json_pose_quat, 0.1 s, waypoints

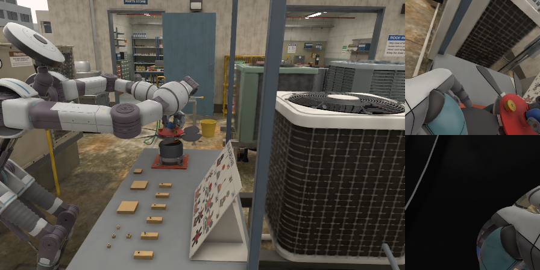R 727 139 233, 1 2 -100, -76 65 0, 29, tips 21 34 154, 34 84 155, 9 82 155. L 742 298 183, -30 -83 -47, -92 13 36, 46, tips 22 -13 153, 21 -101 155, 8 -56 79. Base. Camera 752 -1294 637, 10 94 -31, 99 -10 2
{"right": {"position": [0.727, 0.139, 0.233], "rotation": [0.008, -0.421, 0.907, 0.004], "gripper": 0.029, "thumb": [0.021, 0.034, 0.154], "index": [0.034, 0.084, 0.155], "middle": [0.009, 0.082, 0.155]}, "left": {"position": [0.742, 0.298, 0.183], "rotation": [0.475, 0.628, -0.583, 0.201], "gripper": 0.046, "thumb": [0.022, -0.013, 0.153], "index": [0.021, -0.101, 0.155], "middle": [0.008, -0.056, 0.079]}, "base": [0.000, 0.000, 0.000]}

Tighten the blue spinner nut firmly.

{"right": {"position": [0.726, 0.139, 0.234], "rotation": [0.001, -0.609, 0.793, -0.001], "gripper": 0.024, "thumb": [0.021, 0.036, 0.153], "index": [0.034, 0.079, 0.154], "middle": [0.009, 0.083, 0.155]}, "left": {"position": [0.742, 0.298, 0.182], "gripper": 0.030, "thumb": [0.022, -0.022, 0.153], "index": [0.022, -0.092, 0.154], "middle": [0.009, -0.055, 0.080]}, "base": [0.000, -0.001, 0.001]}
